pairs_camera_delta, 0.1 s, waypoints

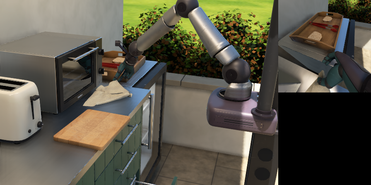R -122 -72 1901, -58 79 20, 21 -9 97, 51, tips 15 14 125, 24 80 126, 6 80 125, -10 40 65, -22 40 59. Camera 1535, 3 -94 -35

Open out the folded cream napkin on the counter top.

position x=+17 y=-23 z=+8 rotation rx=+0.3 ry=+0.2 rz=-0.2 grip=+1 thumb thumb_x=+0 thumb_y=+0 thumb_z=+0 index index_x=+0 index_y=+0 index_z=+0 middle middle_x=+0 middle_y=+0 middle_z=+0 ring ring_x=+0 ring_y=+0 ring_z=+0 little little_x=+0 little_y=-1 little_z=+1
